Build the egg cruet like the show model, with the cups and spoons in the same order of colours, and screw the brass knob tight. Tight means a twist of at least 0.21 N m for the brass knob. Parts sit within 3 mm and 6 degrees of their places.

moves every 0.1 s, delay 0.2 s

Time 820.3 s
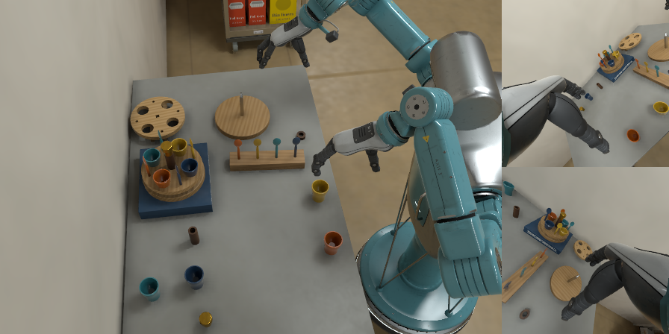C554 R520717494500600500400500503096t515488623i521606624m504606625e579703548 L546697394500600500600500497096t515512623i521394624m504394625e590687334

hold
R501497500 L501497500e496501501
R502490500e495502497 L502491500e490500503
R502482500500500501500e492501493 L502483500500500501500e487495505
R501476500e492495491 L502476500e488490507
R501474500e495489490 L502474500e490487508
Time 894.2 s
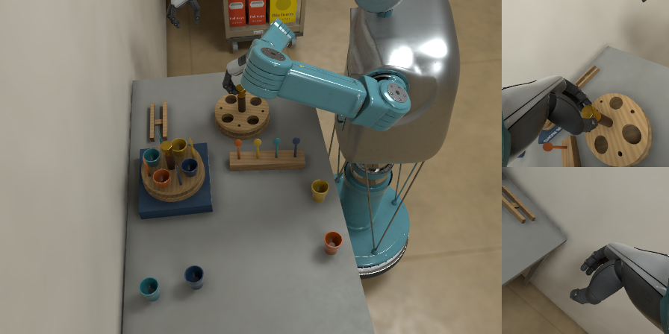C554 R444755588500600500402500481044t515517625i521576626m505576625e535718615 L490755510500600500599500490024t515474624i522434625m504436624e507679436

L501502500500551500500
L501502500500547500500e508499477
L500502500501540499500
L500502500501535499500
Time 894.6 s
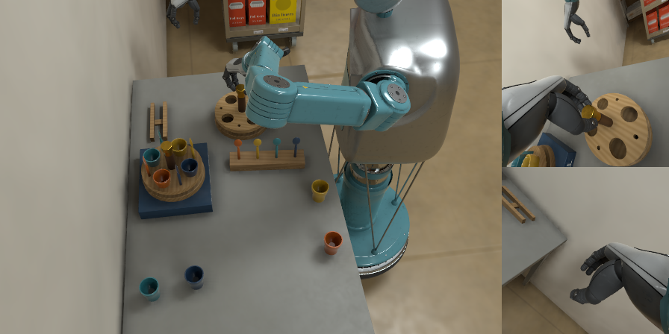C554 R444755588500600500402500481044t515517625i521576626m505576625e535718615 L490755510500600499567499426024t515474624i522434625m504435624e510680422

L500502500501532500500e498510495
L499502500501533500500
L500502500500535500500
L500502500500537499500
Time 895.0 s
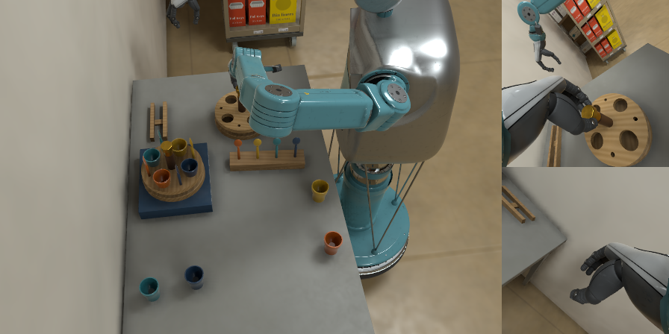C554 R444754588500600500402500481044t515517625i521576626m505576625e535718615 L490755510500600500523500403024t515474624i522434625m504436624e509685419

L499502501500542499500
L500502501500549500500e486529526
L500502500500553500500
L500502500500555500500e488514545
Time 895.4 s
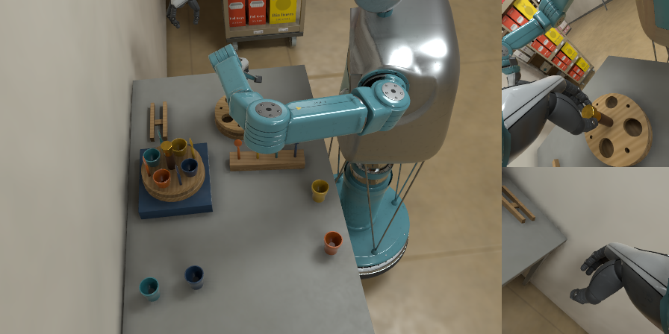C554 R444754588500600500402500481044t515517625i521576626m505576625e535718615 L490755510500600500467500406024t516474624i522434625m504436624e504699424

L500502501500555499500
L500502501500555500500
L500502501500554500500e498503554
L500502501499553500500
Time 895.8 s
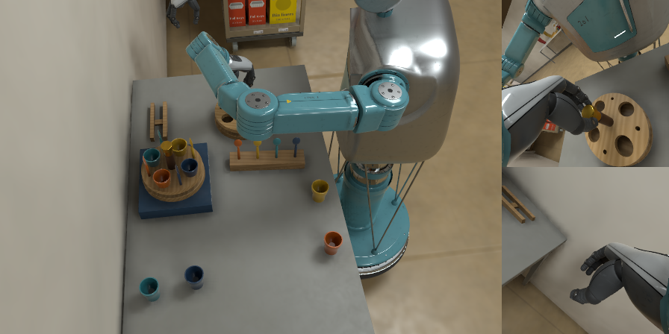C554 R444754588500600500402500481044t515517625i521576626m505576625e535718615 L490755510500600500410500456024t516474624i522434625m504436624e500704444

L500502501499537500500
L500502501499516500500
hold
L500502500500501500500
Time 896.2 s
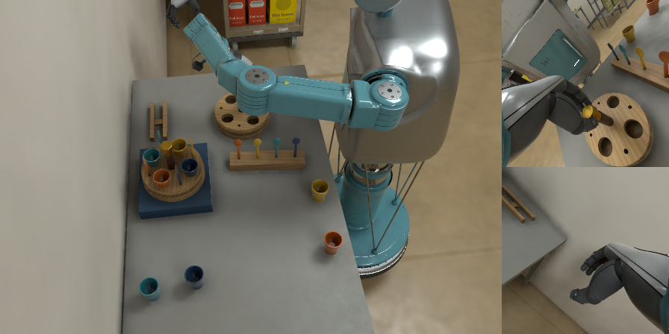C554 R444755588500600500402500481044t515517625i521576626m505576625e535718615 L490755510500600500401500515024t516474624i522434625m504436624e501704457

hold
hold
L500501501t500491498i499507498m500502499
L500500501500499500500t500499500i500501500m500501500
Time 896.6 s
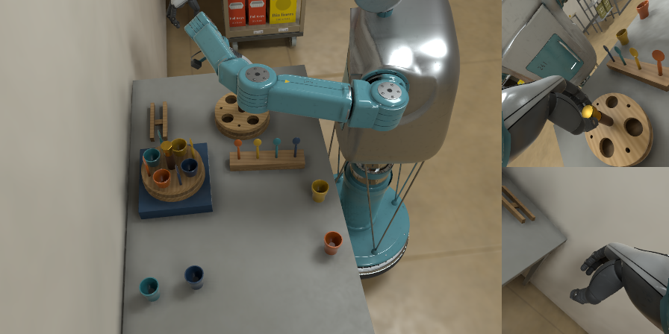C554 R444754588500600500402500481044t515517625i521576626m505576625e535718615 L490755510500600500401500516024t516474624i522434625m504436624e501704458

L500500501500497500500t500501500i500499500m500499500
L500500500500492500500t500501500i500499500m500498500
L500500500500474500500t500502500i500498500m500498500e498498477
L500500500500456500500t500502500i500498500m500497500
L500500499500447500500t500504500i500496500m500496500e500497449
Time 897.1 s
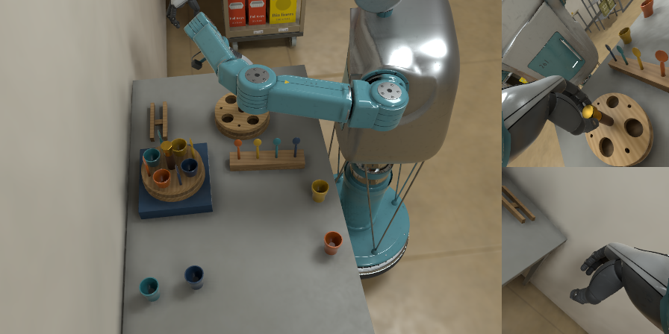C554 R444755588500600500402500481044t515517625i521576626m505576625e535718615 L490755510500600500400500507028t516476624i522432625m503434625e501704454

L500500499500445500500t500502500m500495500
L500500500500444499500e508492447
L500500500501445499500t499501500
L500499500501446500500i499499500m501499501e514479458
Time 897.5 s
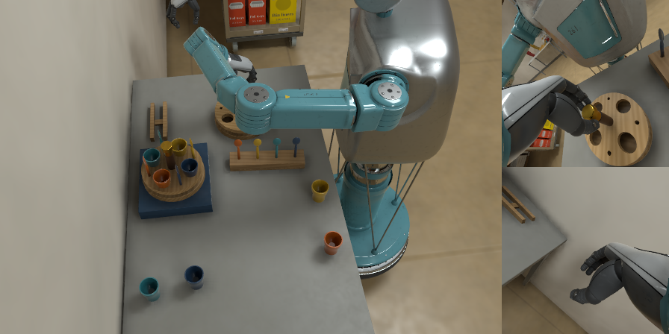C554 R444755588500600500402500481044t515517625i521576626m505576625e535718615 L490755510499600499422499437035t516478624i522428626m503429625e502702433

L500499500501447500500
L501499500501454500500e514462482
L501500500501462500500
L500500500501467500500e513455507
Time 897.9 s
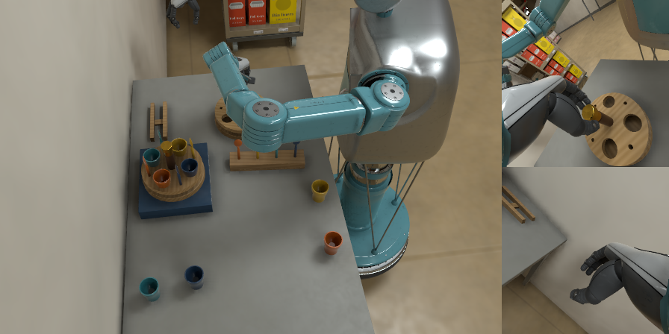C554 R444754588500600500402500481044t515517625i521576626m505576625e535718615 L490755510500600499488499401037t515479624i521427626m504428626e507690420

L501500500501469500500e512460512
L501499499500470500500e507477511
L501500500500470499500e500498503
L499500500500469500500e494512501
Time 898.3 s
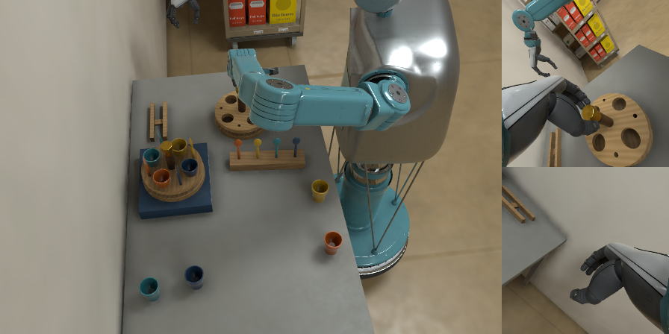C554 R444755588501600500402500481044t515517625i521576626m505576625e535718615 L490755510500600500534500406037t515479624i521427626m504428626e512676423

L499500500500461500500e490517506
L499499501500452500500
L499500501500446501500
L499500501500445501500e493493550
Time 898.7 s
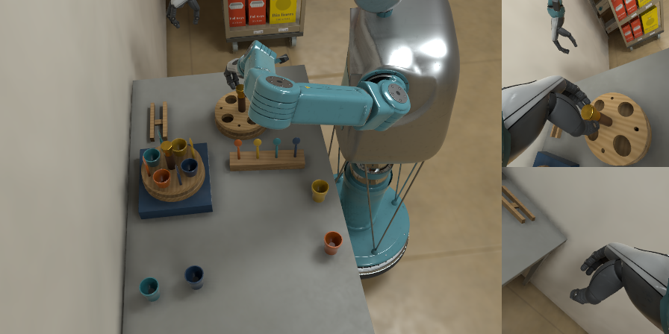C554 R444755588500600500402500481044t515517625i521576626m505576625e535718615 L490755509501600499576499435037t515479624i521427626m504428626e508680426

L500500500500445501500
L500500500499444500500e498496553
L500500500499444500500
L500500500499446500500
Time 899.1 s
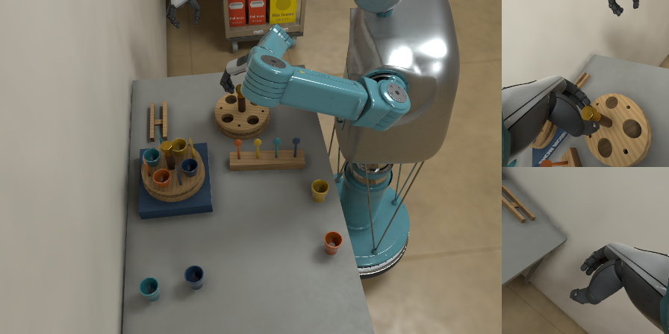C554 R444755588500600500402500481044t515517625i521576626m505576625e535718615 L490755510500600501600500507037t515479624i521427626m504428626e506678447

L501501500499463500500
L501501500499484500500
hold
hold
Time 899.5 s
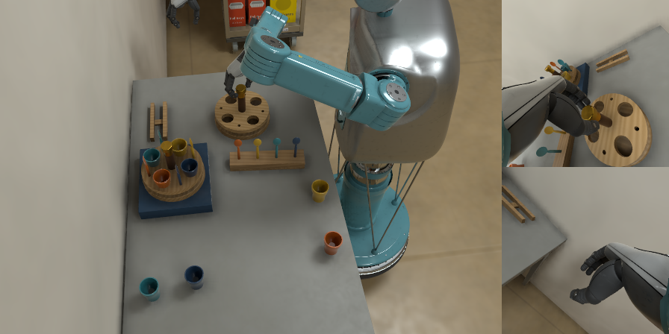C554 R444755588501600500402501481044t515517625i521576626m505576625e535718615 L490755510500600500576500565037t515479624i521427626m504428626e506681459

hold
Lt500496500i500505500m500505500
Lt500490500i500511500m500506500
Lt500490500i500506500m500506500
Lt500499500i500506500m500506500
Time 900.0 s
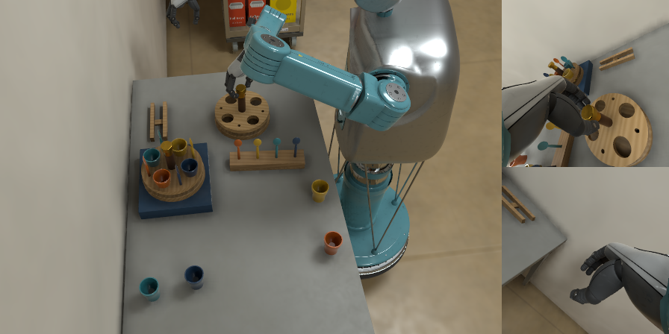C554 R444755588500600500402500481044t515517625i521576626m505576625e535718615 L490755510500600500576500565033t515477624i521430626m504430626e506681459

L500500500t500496499i500505499m500501499
Lt501490497i500509497m500502498
Lt501487497i500509497m500502498
Lt501488497
L500500500500503500500t501488497i499509497m500504499
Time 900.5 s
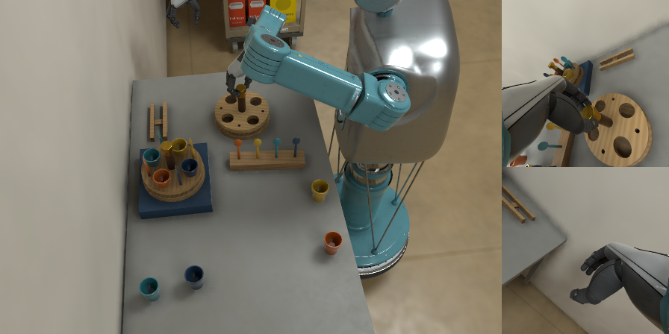C554 R444755588500600500402500481044t515517625i521576626m505576625e535718615 L490755510500600500576500565025t515474624i521434626m504434625e506681459

L500500500501510500500
L500501500501521499500
L500501500500536500500e500492472
L500500500500548500500
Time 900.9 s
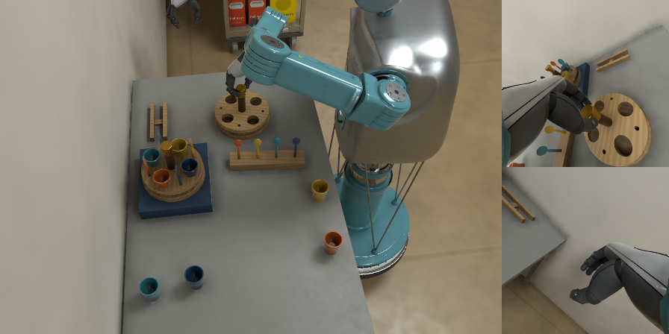C554 R444755588500600500402500481044t515517625i521576626m505576625e535718615 L490755510500600500585500553025t515474624i521434625m504435625e506680455

L500500500500553500500t501487497i500510498e502496454
L500501500500554500500t501486496i500511497
L501501500500554500500t501484496i500512497e505506449
L501501500501552499500
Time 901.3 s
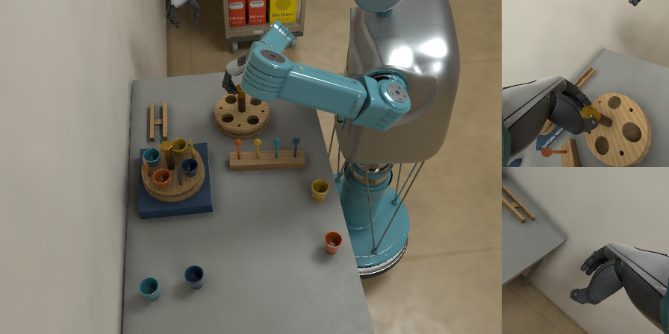C554 R444755588500600500402500481044t515517625i521576626m505576625e535718615 L490755510500600500599500483024t515474624i521434625m504435625e507679438

L500501500501549499500i499512497m500504499e508506464
L501501500500546499500e509496478
L501501500500540500500
L500501500501535500500
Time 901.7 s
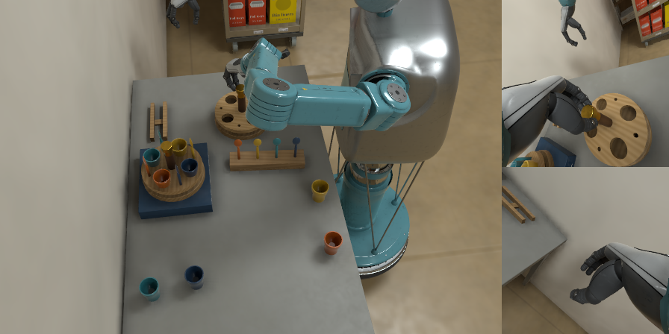C554 R444754588500600500402500481044t515517625i521576626m505576625e535718615 L490755510501600499563499423024t515473624i521434626m504435625e510680423

L499501500501532500500e499508494
L499501500500532500500
L500501500500534500500
L500501500500536499500
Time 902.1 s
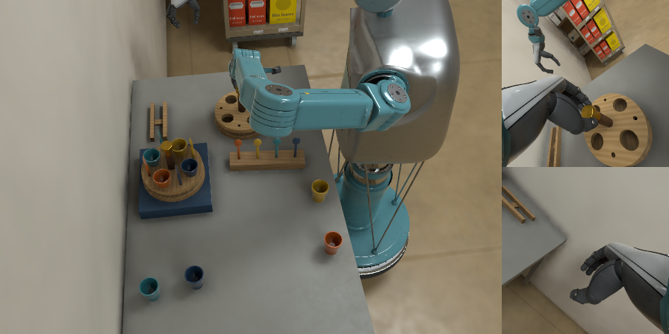C554 R444754588500600500402500481044t515517625i521576626m505576625e535718615 L490755510500600500520500402024t516474624i521434626m504435625e510684419

L500501500499540499500
L500501501499547500500e486529524
L500501501500552500500
L500501500500554499500e487517544
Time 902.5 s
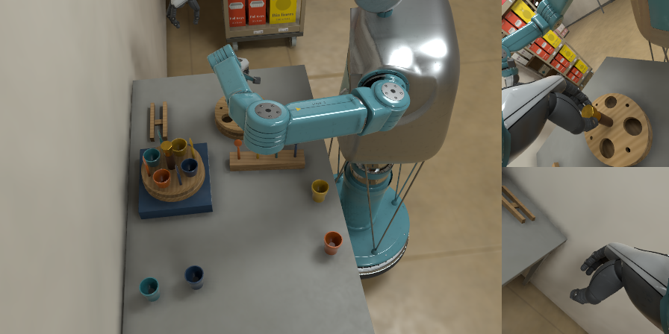C554 R444754588500600500402500481044t515517625i521576626m505576625e535718615 L490755510500600500463500407024t516474624i521434626m504435625e505698423

L500501500499555499500
L500501501499555500500
L500501501499554500500e497503555
L500501501499554500500
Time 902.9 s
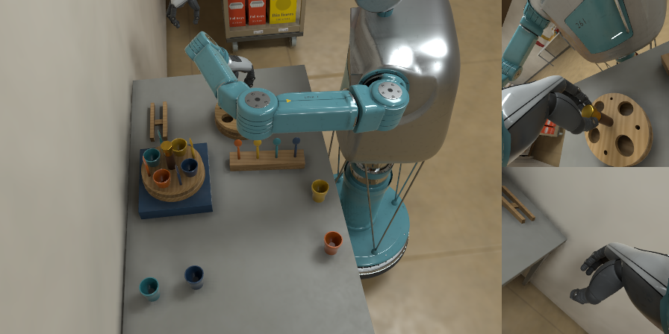C554 R444754588500600500402500481044t515517625i521576626m505576625e535718614 L490755510500600501409500459024t516473624i521434626m504435625e501704442

L500501501499543500500
L500501501499523500500
Lt498485496i499513496m501503499
hold
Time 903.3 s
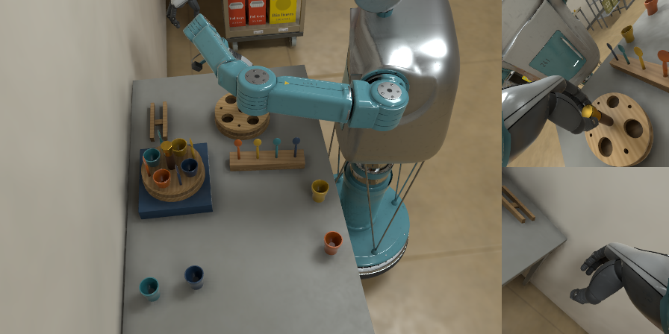C554 R444754588500600500402500481044t515517625i521576626m505576625e535718615 L490755510501600501401501515024t517473624i521434626m504435625e501704457

hold
L500500501t499488497i499510497m500502499
L500499501499499500500t500496499i500503499m500501500
L501499501499497500500t500501500i500499500m499500500
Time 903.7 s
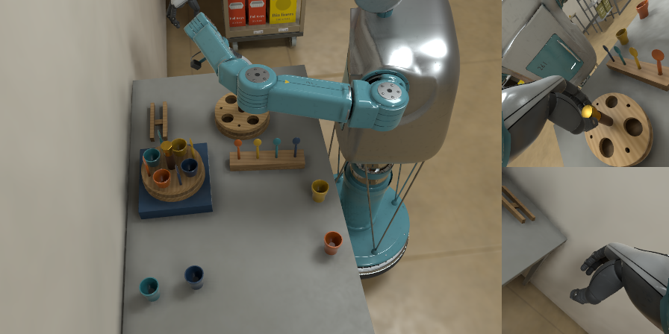C554 R444754588500600500402500481044t515517625i521576626m505576625e535718615 L490755510501600501401501516024t516473624i521434626m505435625e501704458

L501499501500491500500t500502500i500499500m500499500e499496494
L500499500500474500500t500502500i500499500m500498500
L500500500500457500500t500502500i500498500m500497500
L500500499500447500500t500505500i500494500m500494500e500499448
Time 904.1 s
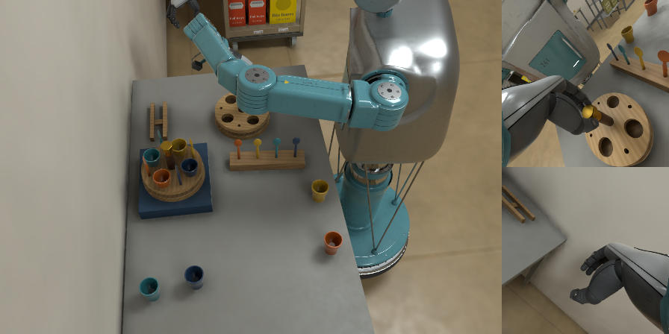C554 R444754588500600500402500481044t515517625i521576626m505576625e535718615 L490755510500600500400500499028t516476624i521431626m504433625e501703454

L500500499500445500500t500504500
L501499500500445499500t500502500i500497500e508491447
L501500500500445499500i500500499
L500499500500445500500e514480458
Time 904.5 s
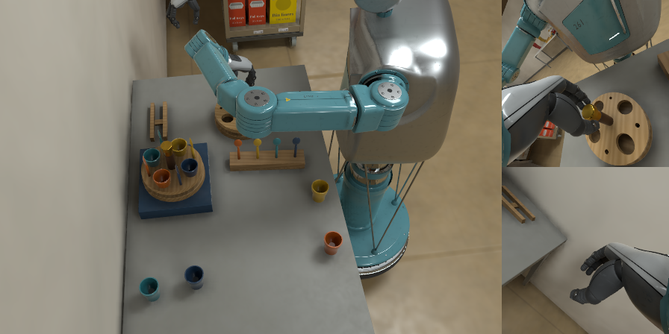C554 R444755588500600500402500481044t515517625i521576626m505576625e535718615 L490755510500600499429499430038t516479624i521426626m504428625e502702433

L501499500501447500500e515471469
L501499500502455500500e514461482
L501500500501462500500
L500500500500466500500
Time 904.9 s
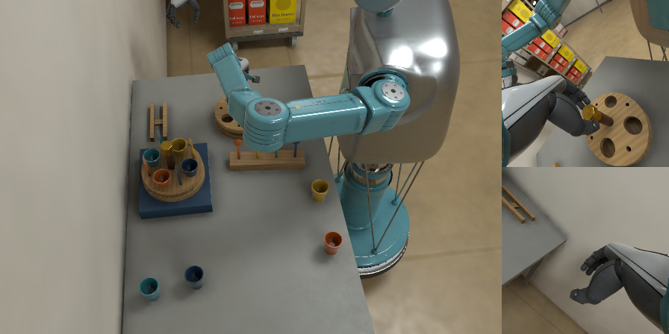C554 R444754588500600500402500481044t515517625i521576626m505576625e535718614 L490755510500600500494500400038t516479624i521427625m504427625e507690420

L501499500500469499500
L501499499500470499500e510468514
L501500500500471499500e503489507
L500501500500471500500e495510500
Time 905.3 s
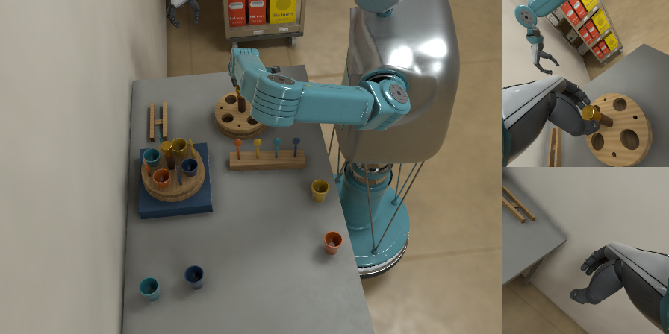C554 R444754588500600500402500481044t515517625i521576626m505576625e535718615 L490755510500600499539499408038t516479624i521427625m504427625e512674424

L499501500500463501500e489521501
L498499500500453501500
L499499501501446501500
L500499501500445501500
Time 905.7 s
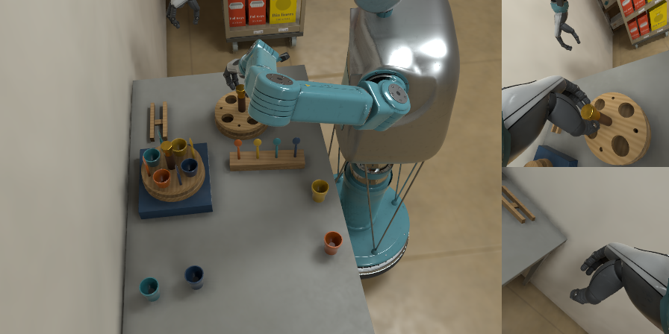C554 R444755588501600500402501481044t515517625i521576626m505576625e535718615 L490755509501600499580499440038t516479624i521427625m504427625e509679427

L500500501500445500500e494496551
L500500500499444500500
L500500500499444500500e499502551
L501501500499445500500
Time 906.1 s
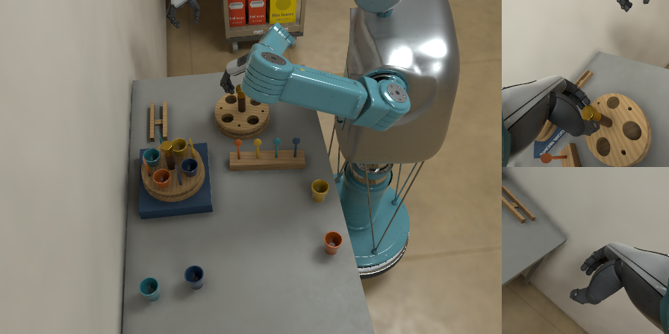C554 R444754588500600500402500481044t515517625i521576626m505576625e535718615 L490754510500600501599500516038t516479624i521427625m504427625e506678446

L501500500499461500500
L501501500499482499500
hold
hold
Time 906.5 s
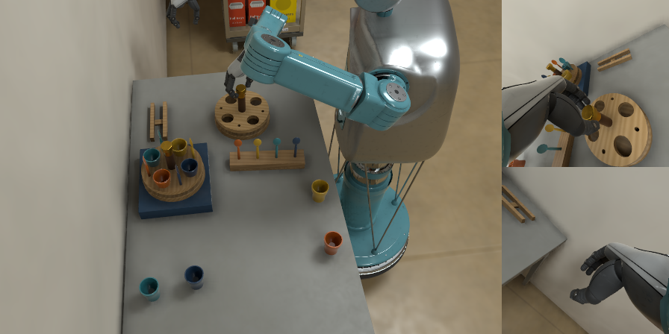C554 R444755588501600500402501481044t515517625i521576626m505576625e535718615 L490755510500600500576500565038t516479624i521427625m504427625e507681458

hold
Lt500496500i500503500m500504500
Lt500490500i500508500m500510500
Lt500498500i500501500m500501500
Lt500492498i500504499m500502499
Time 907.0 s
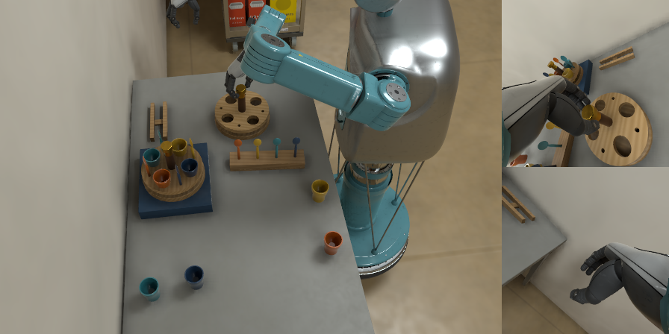C554 R444755588500600500402500481044t515517625i521576626m505576625e535718615 L490755510501600500576500565030t516476624i521430625m504432625e507681459

Lt501483495i499509498m500503498
L500500500t502475492i499515496m500508497
L500500500500502501500
L500501499500509501500t502476492i500515496m500507498
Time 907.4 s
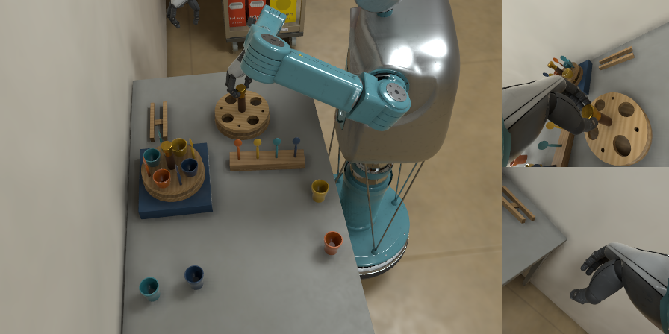C554 R444755588500600500402500481044t515517625i521576626m505576625e535718615 L490755510501600500576499565024t516472624i521433625m504434624e507681459

L499502499500520500500e501493487
L499502499500535499500
L499502500500548500500
L499503500500553500500e500498453
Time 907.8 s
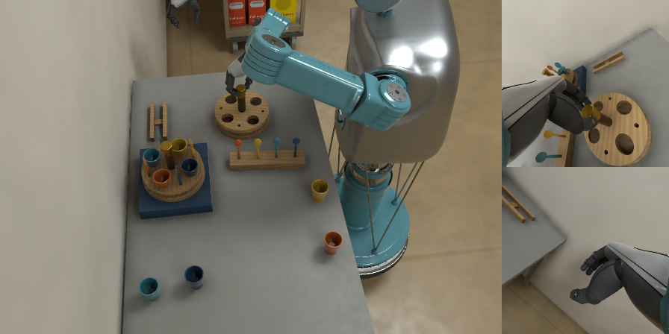C554 R444755588500600500402500481044t515517625i521576626m505576625e535718615 L490755510500600500591500542023t515472624i522433625m504435624e507678453

L499503500500554500500
L500503500500554499500e504506448
L500503500500554499500
L500503500501552499500e508507461
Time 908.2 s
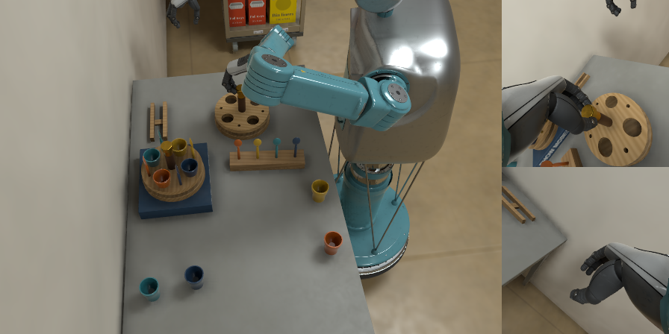C554 R444754588500600500402500481044t515517625i521576626m505576625e535718615 L490755510500600499594500467023t515472624i522434625m504435624e507679434

L500503500501548499500e509498475
L500503500500542500500
L500503501500536500500
L499503501501533500500e496519491
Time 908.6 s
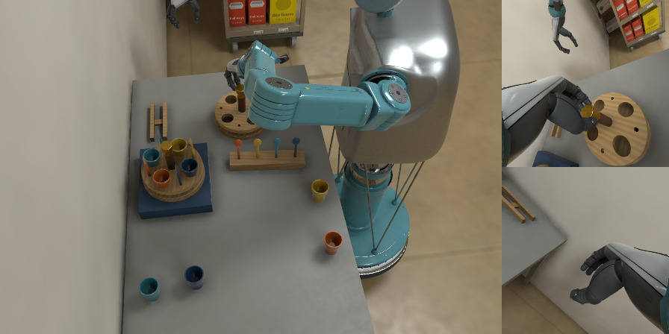C554 R444754588500600500402500481044t515517625i521576626m505576625e535718615 L490755509500600499553499415023t515472624i522434625m504435624e511678422

L499503501501533499500e492534488
L500503501500535499500
L500503501500537499500
L500503500500542500500
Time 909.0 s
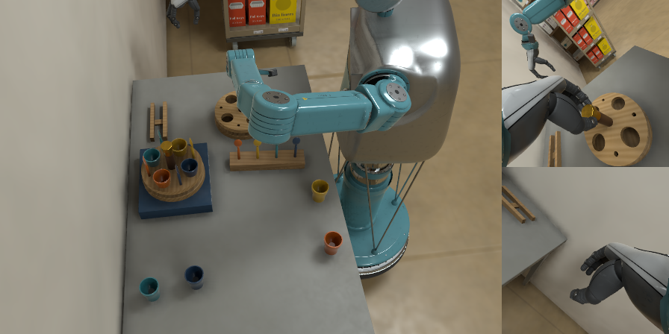C554 R444754588500600500402500481044t515517625i521576626m505576625e535718614 L490755510500600500507500400023t515472624i522433625m504435624e508689419

L500503500500548500500
L500503501500553499500e486524536
L500503501500555499500
L501503501500555500500e490509550
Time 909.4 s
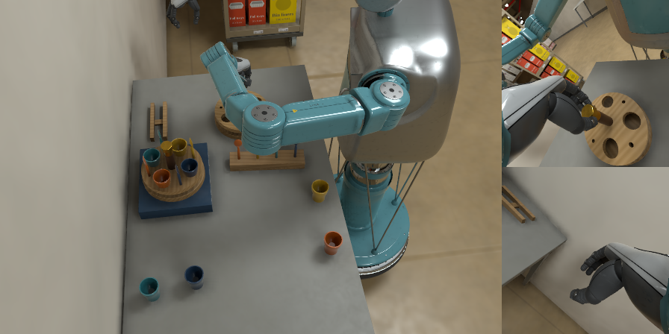C554 R444755588500600500402500481044t515517625i521576626m505576625e535718614 L490755510500600500445500417023t516472624i522433625m504435624e503701427

L501503500500555500500
L501503500499555500500
L501503500499554500500i499516495e501501553
L501502500499541500500
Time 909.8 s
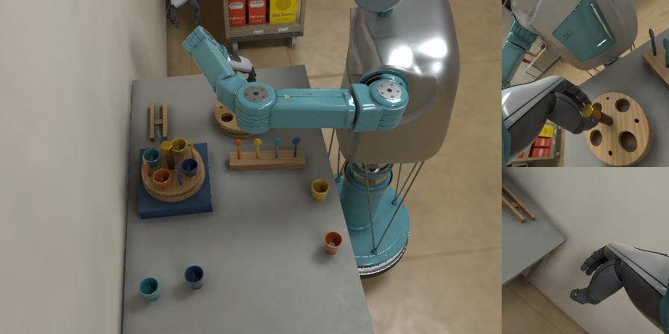C554 R444755588500600500402500481044t515517625i521576626m505576625e535718615 L490755510500600501402500479022t519471624i522433625m503435624e500705448

L501502500499521500500
Lt495477492
hold
hold
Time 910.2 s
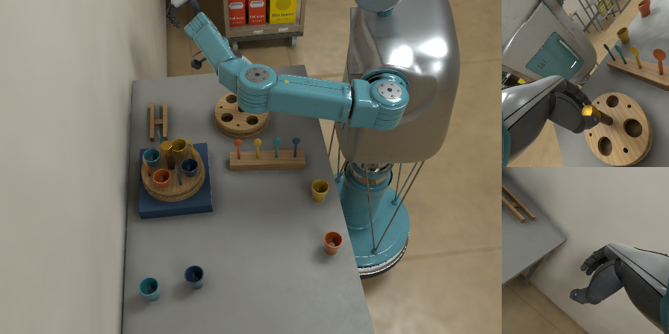C554 R444755588500600500402500481044t515517625i521576626m505576625e535718614 L490755510500600501401500516022t521471624i521433625m503436624e501704458

L501501500t496484495i499511497m501503499
L501500499500500500500t498495499i500503499m500501500
L501499499500498499500t500501500i500499500m500499500
L501499500500494499500t500501500i500499500m500499500
L500499500500485500500t500501500i500498500m500498500
L500500500500476500500t500501500i500497500m500498500
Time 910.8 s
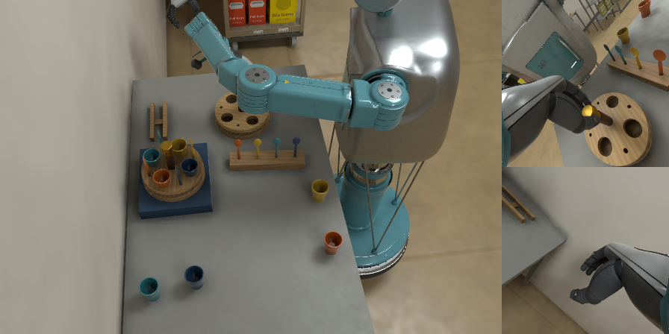C554 R444755588501600500402500481044t515517625i521576626m505576625e535718614 L490755510500600500401500513025t521473624i521432625m503435624e501704457

L500500500500471500500t499505500i500495500m500495500e498499474
L500500500500472500500t496505500i500497500m501495500
L500500500500482500500t495504500m501495500
Lm501497501
